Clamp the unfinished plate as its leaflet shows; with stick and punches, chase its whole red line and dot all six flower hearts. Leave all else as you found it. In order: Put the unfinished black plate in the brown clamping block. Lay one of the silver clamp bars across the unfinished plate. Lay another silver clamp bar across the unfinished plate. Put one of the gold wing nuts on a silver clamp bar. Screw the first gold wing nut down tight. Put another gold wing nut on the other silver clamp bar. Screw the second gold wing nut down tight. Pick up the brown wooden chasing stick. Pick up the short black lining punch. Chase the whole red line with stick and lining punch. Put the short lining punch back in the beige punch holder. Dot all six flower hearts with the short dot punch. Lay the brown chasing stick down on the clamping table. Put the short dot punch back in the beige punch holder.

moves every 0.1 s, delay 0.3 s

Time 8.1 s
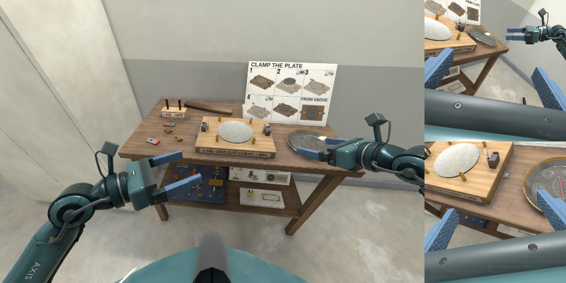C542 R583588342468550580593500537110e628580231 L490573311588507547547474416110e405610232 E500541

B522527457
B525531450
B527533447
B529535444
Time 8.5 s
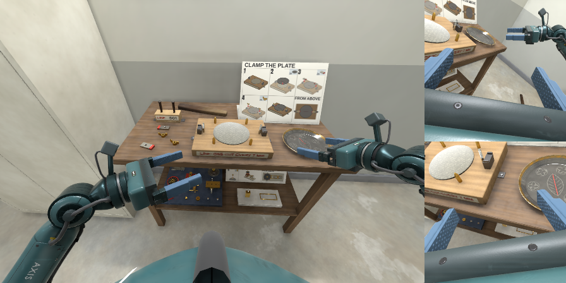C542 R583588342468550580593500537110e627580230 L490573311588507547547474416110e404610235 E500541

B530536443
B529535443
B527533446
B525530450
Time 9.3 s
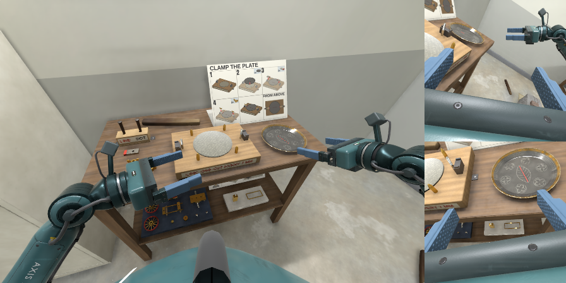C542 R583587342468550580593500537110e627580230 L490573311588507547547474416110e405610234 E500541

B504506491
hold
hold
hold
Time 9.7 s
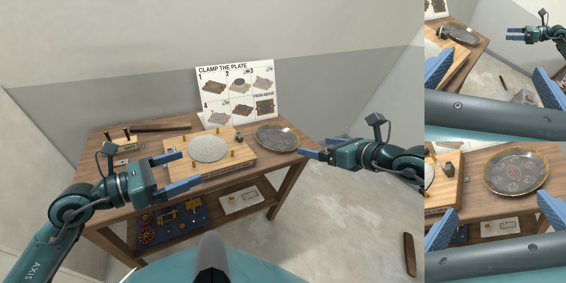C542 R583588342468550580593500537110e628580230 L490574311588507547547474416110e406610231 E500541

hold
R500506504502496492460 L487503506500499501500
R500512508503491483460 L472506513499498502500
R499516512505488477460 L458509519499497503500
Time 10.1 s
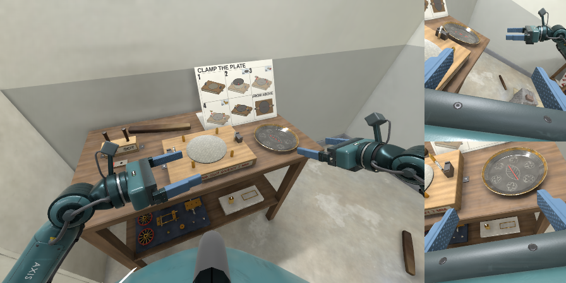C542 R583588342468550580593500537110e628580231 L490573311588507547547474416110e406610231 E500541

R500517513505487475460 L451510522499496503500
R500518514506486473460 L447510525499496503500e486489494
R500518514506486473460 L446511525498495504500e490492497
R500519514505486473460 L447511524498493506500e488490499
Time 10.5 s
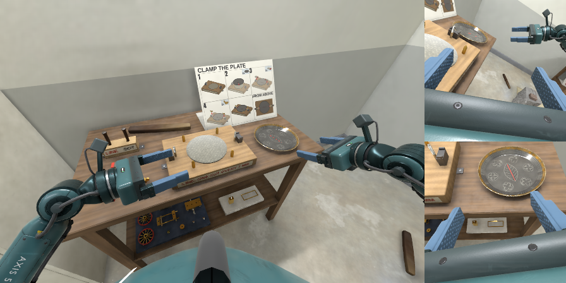C542 R582593345470554579584476548084e631575236 L477576317586510550551475417110e398604229 E500541

R500519513505486473460 L449511524497489509500e484486499
R500518513506486473466 L451511524495484514500e480481499
R501518514506486473500 L451512523494480517500e478477498
R501517514505487474500 L452512522494478518500e479477500
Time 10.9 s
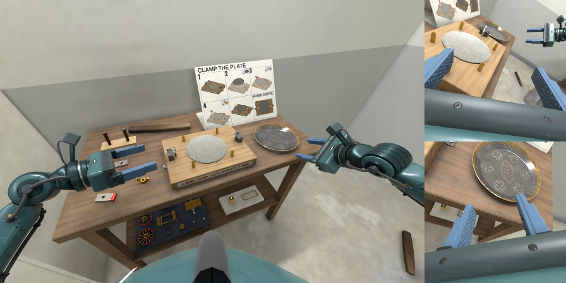C542 R582600351476558578556443560048e630575243 L455580327581517557559477423110e393599228 E500541

R500518514505487474500 L452511521494478519500e483480504
R499516513505488476500 L457509518494480517500e488485507
R500513511504489480500 L464507515496484514500
R500508506502493488500 L479505509498490508500
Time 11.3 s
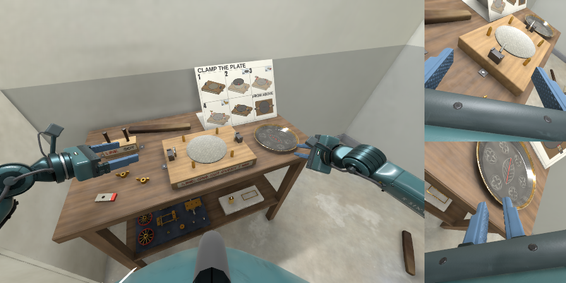C542 R582608357484560579518423562019e627578249 L435585337555539574583488445110e384590229 E500541

L492502503499496503500
hold
hold
hold
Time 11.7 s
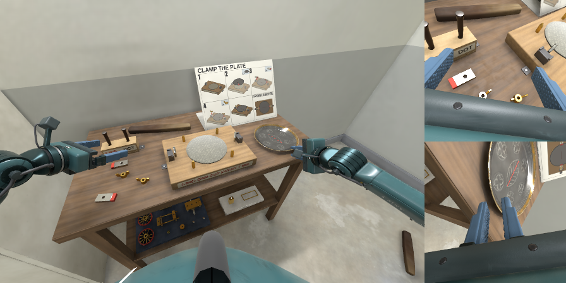C542 R582613361487559580491419558019e626580251 L423588342533550580593500462110e382588231 E500541

hold
L501500500
hold
L501500500
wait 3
R498504504
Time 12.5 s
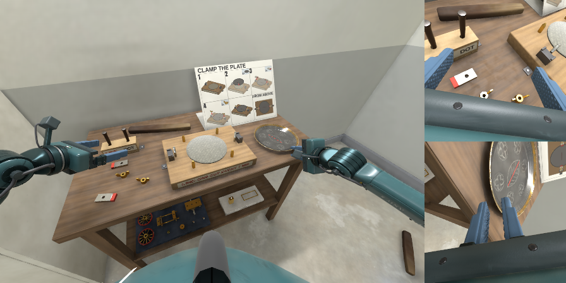C542 R582613361487559580491419558019e626580251 L423588342532550580593500463110e382588231 E500541

R497508509
R495511511
R495510510
R497507506
hold
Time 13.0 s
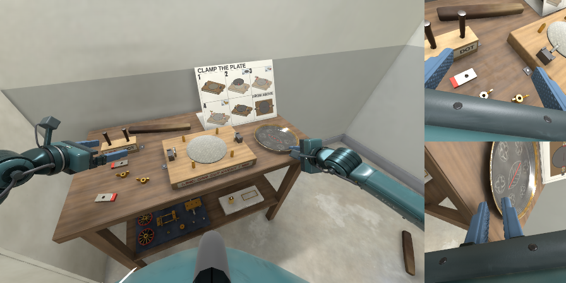C542 R581615364487559580491419558019e624582253 L423588342532550580593500463110e382588231 E500541

hold
hold
R500501500
R500503500
R500505500
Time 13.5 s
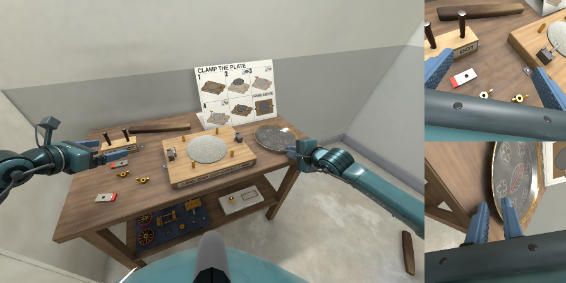C542 R580617365487559580491419558019e622584255 L423588342532550580593500463110e382588231 E500541

R500506500
R500507500
R500507500
R500500500
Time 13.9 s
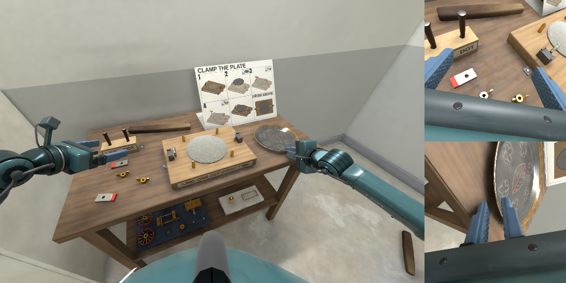C542 R580619365487559580491419558019e622584255 L423588342532550580593500463110e382588231 E500541

hold
hold
hold
hold
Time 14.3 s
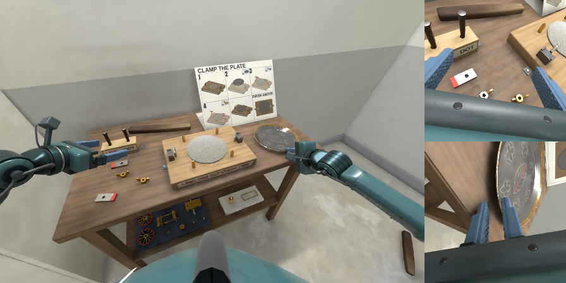C542 R580619365487559580491419558019e622585255 L423588342532550580593500463110e383588231 E500541

hold
R498500507
R496500514501501500500
R495500518
R497500515
R498500510500500500481
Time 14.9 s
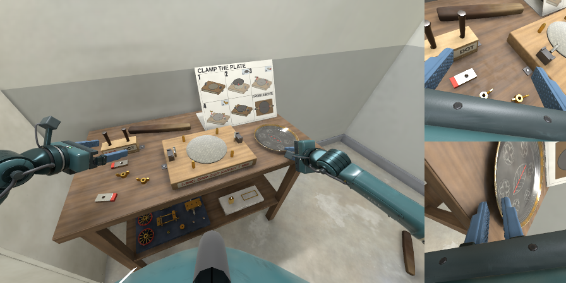C542 R579619368488559580491419558019e620586257 L423588342532550580593500463110e382588231 E500541

hold
hold
hold
hold
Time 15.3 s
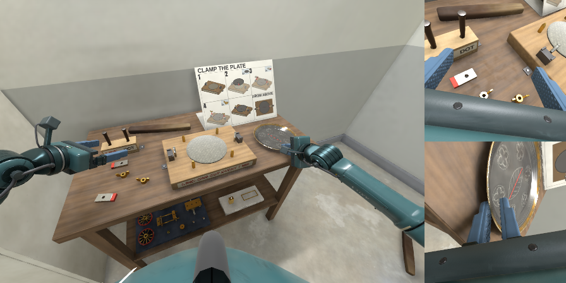C542 R578619372488559580491419558005e618587260 L423588342532550580593500463110e382588231 E500541

hold
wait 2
R500498500
hold
hold
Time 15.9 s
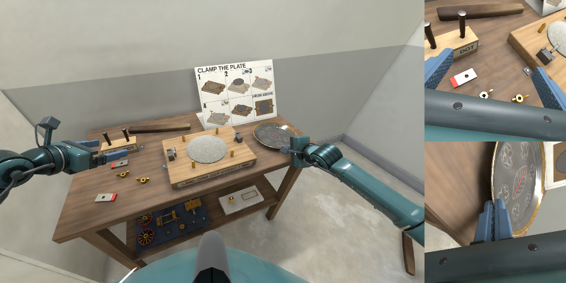C542 R578619372488559580491419559002e618587260 L423588342532550580593500463110e382588231 E500541

hold
R500484500
R497469500501499500500
R489458499501494500500
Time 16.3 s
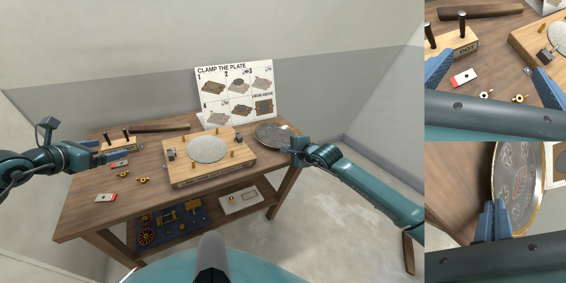C542 R578619372488559580491419558002e618587260 L423588342532550580593500463110e382588231 E500541

R479459498500489500500
R469461497501484500500
R463467496501482500500
R463477496501481500500
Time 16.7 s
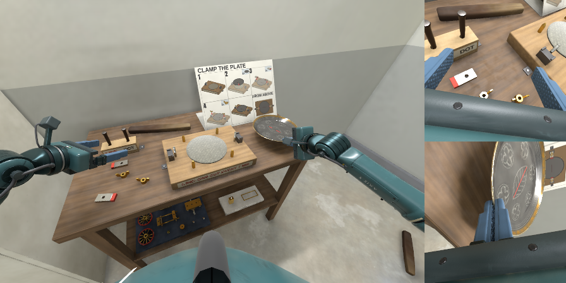C542 R574604372482559578486420558002e620581263 L423588342532550580593500463110e382588231 E500541

R466485496501481501500
R471492496500481501500
R474494497501481501500
R474497497501481500500
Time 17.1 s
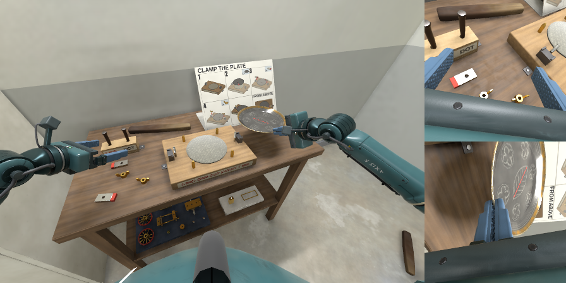C542 R559594370461559571471419552002e620577269 L423588342532550580593500463110e383588231 E500541

R474498496501481500500
R474498495500481500500
R474499495500481501500
R475500495501481501500
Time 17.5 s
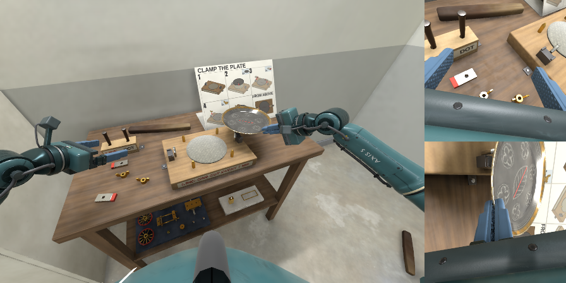C542 R548593369444559557458419542002e617576274 L423588342532550580593500463110e382588231 E500541

R475499495501481501500
R473499495501482501500
R469499495501482501500
R465501494500481500500
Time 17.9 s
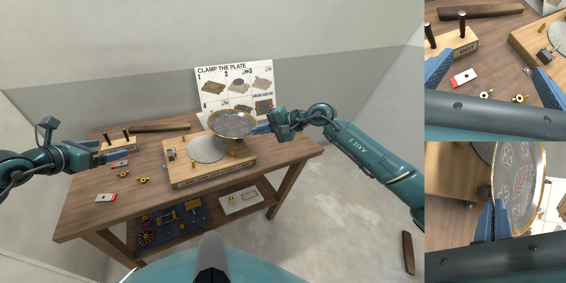C542 R537593366430559539448419529002e611577280 L423588342532550580593500463110e382588231 E500541

R463501493500481500500
R470508495500486501500
R480518496500491501500
R490526498500495501500
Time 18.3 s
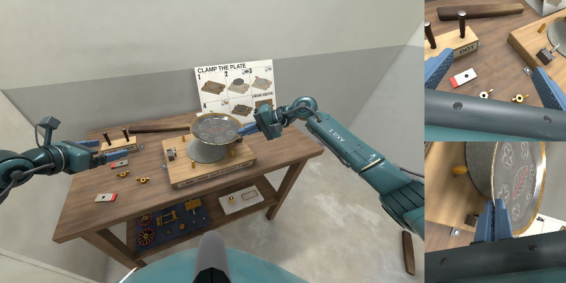C542 R523593364422559518442419513002e601578289 L423588342532550580593500463110e383588231 E500541

R497526500
R500518500
hold
R500500500
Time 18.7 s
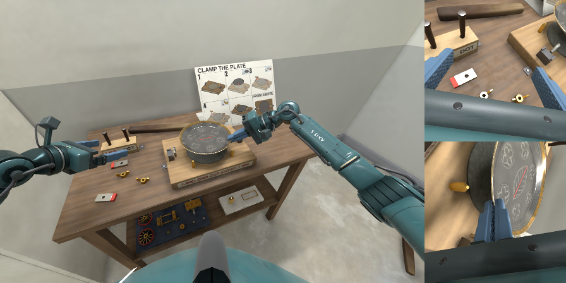C542 R517602363420559511442419508002e596581290 L423588342532550580593500463110e382588231 E500541

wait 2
R501501499500500500500
R501504499500499498500
R502506499500499498500
R501506499500499498500
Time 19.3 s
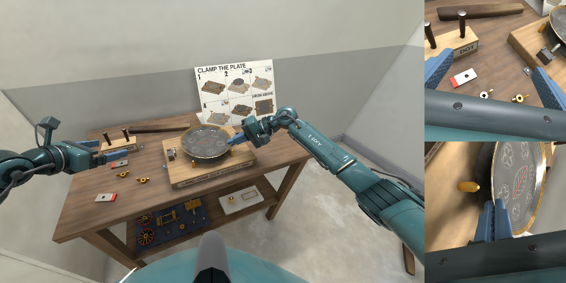C542 R518604363420559511442419508002e596582290 L423588342532550580593500463110e382588231 E500541

R502506499
R501505499
R500505500
R500505500
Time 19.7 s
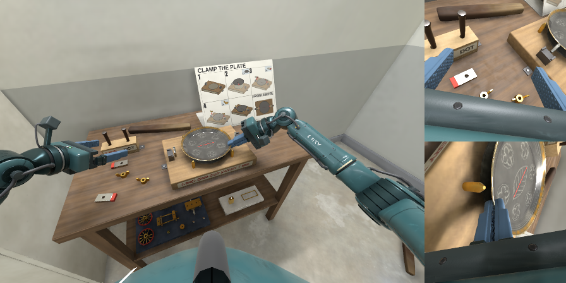C542 R518607362422562510438422507002e596582290 L423588342532550580593500463110e382588231 E500541

R500506500
R501507500500500500500
R500499500500500500500
R500499500
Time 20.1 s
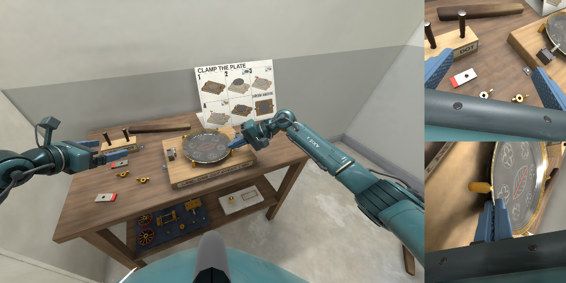C542 R518609362422561510439421507002e595583290 L423588342532550580593500463110e383588231 E500541

hold
hold
hold
hold
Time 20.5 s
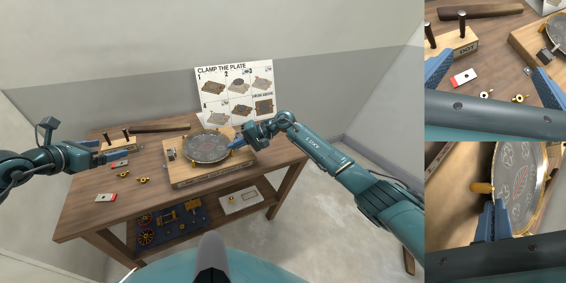C542 R518609362422561510439421507002e595582290 L423588342532550580593500463110e382588231 E500541

R500500500500500499511
hold
hold
hold
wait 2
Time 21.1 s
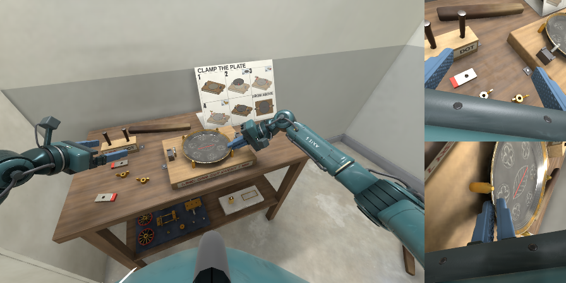C542 R518609362422562510438422507013e595582290 L423588342532550580593500463110e382588231 E500541

hold
hold
R500501500
hold
R500501500
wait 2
R510492499 L497504503496506504460
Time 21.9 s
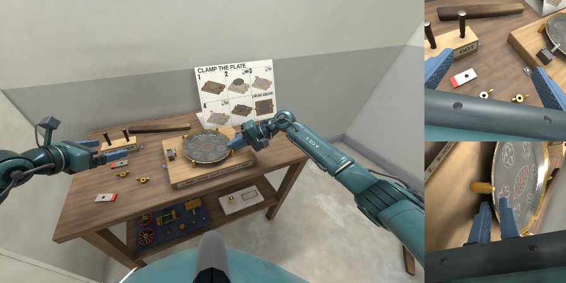C542 R518609362422562510438422507013e595582290 L423588342532550580593500463110e382588231 E500541

R520484497500501500527 L495509506493512508460
R528480496498504500500 L492512509490517511460
R528483493495509499500 L490514509488520512460
R529487490490517499500 L488514510487521513460e494480536
R530490488486524500500 L487515509487521513463e503492539
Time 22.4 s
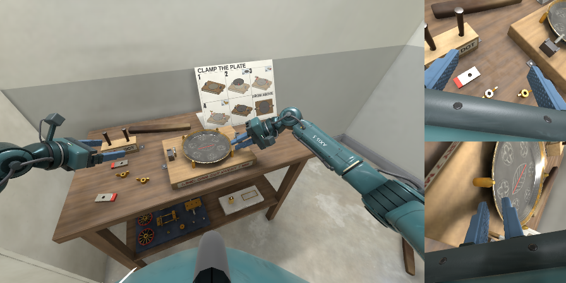C542 R525604361422562511439422510028e600580288 L421591344538560570586505449088e377580237 E500541

R531491487484527500500 L488514509487521513500
R532492487483527500500 L488514509487522514500
R531492487483527500500 L487514509488522514500
R532492486483527500500 L487513509488521513500
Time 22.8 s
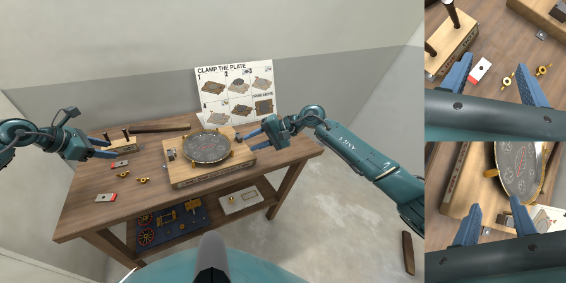C542 R538599357428566523446427541040e613577279 L416597348543579545565507424052e377575253 E500541

R531492485483527500500 L488511508489519512500
R532492485483527500500 L490508507491515510500
R532492485484527500500 L494505504495509506500
R532492485484528500500
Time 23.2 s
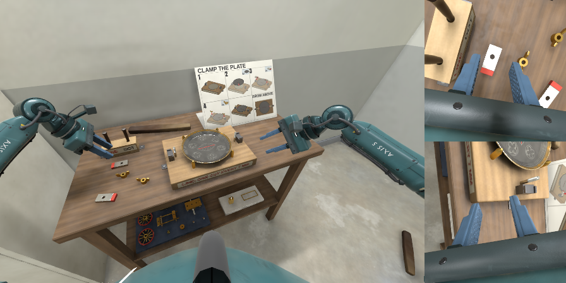C542 R551596351439573532469441575040e623571269 L411602352537591517538502407042e384573270 E500541

R532492484483528499500 L500500499500500501500
R532492484483528499500 L500500500
R532492484483527500500
R532492484483527500500
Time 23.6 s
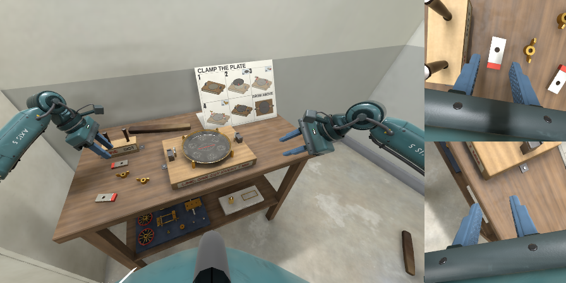C542 R565593345453581535503461592040e629563262 L409603353533594510530500405042e386572274 E500541

R532492483484527500500
R531493483484527500500
R529493484485525500500
R524493487487521499500
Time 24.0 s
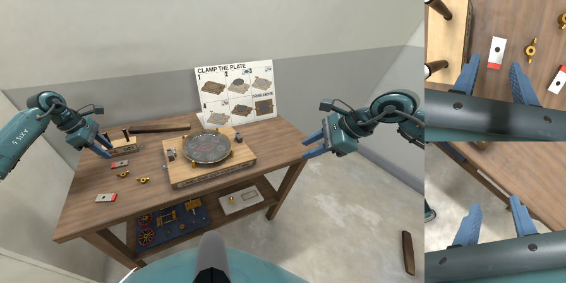C542 R578589338467589531539484591040e633557256 L409603353533594511531500405042e386572274 E500541

R514496492492513499500
R505499497
hold
hold
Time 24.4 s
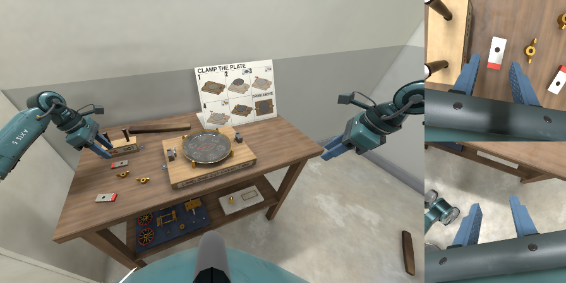C542 R588587332475594523564498577040e634553254 L409603353533594511531500405042e386572274 E500541

hold
hold
R500500500 L499500500
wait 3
L503509500
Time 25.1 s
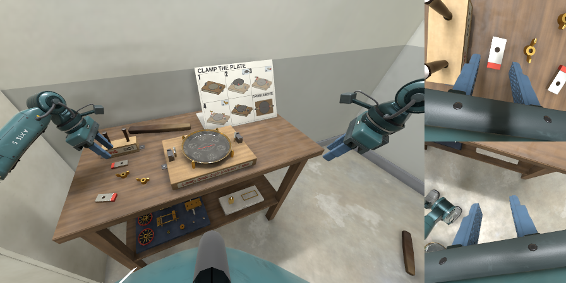C542 R588587332475594523565499576040e634553254 L409603353533594511531500405042e386572274 E500541

L505519500
L507528499
L506530499
L504529499
L502523499
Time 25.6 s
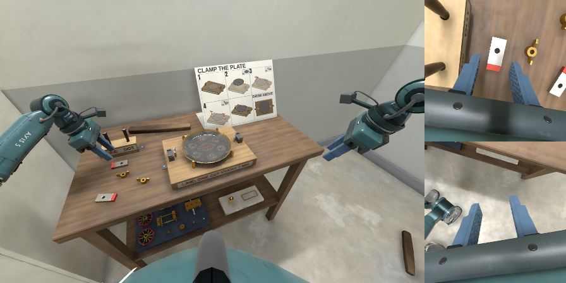C542 R588587332475594523565499576040e634553254 L410608353533594511531500405042e387575273 E500541

L501513500
L500505500
hold
hold
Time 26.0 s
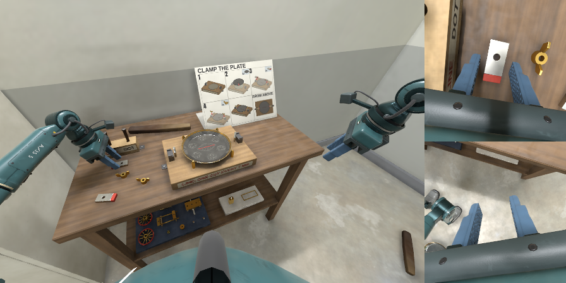C542 R588587332475594523565499576040e634553254 L412619352533594511531500405042e388578272 E500541

L500501500
L500503500
L500505500
L500500500
hold
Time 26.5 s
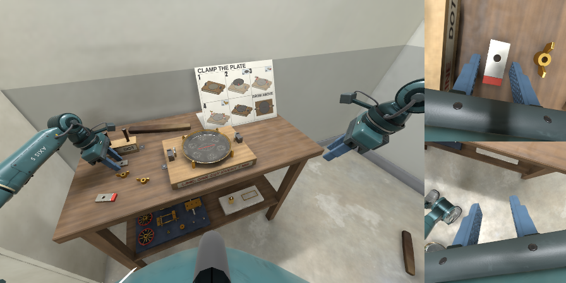C542 R588587332475594523565499576040e634553254 L412620353533594511531500405042e388578272 E500541

hold
hold
hold
hold
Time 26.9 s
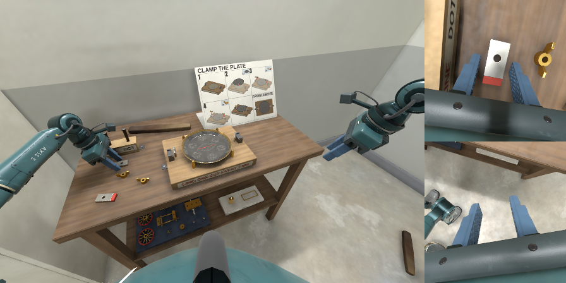C542 R588587332475594523565499576040e634553254 L412620353533594511531500405042e388578272 E500541

L500500499500499500500
L501499499500499500460
L501499499500500500460
L500499500500500500463
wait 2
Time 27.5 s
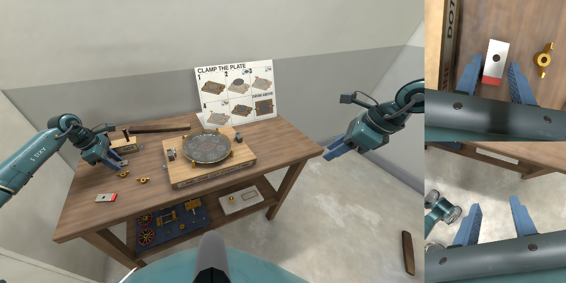C542 R588587332475594523565499576040e634553254 L412620352533594511532500405028e387578271 E500541

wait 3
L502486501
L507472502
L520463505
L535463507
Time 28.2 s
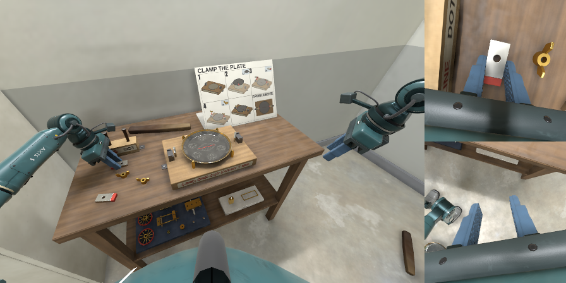C542 R588587332475594523565499576040e634553254 L412620352532594511532500405025e387577272 E500541

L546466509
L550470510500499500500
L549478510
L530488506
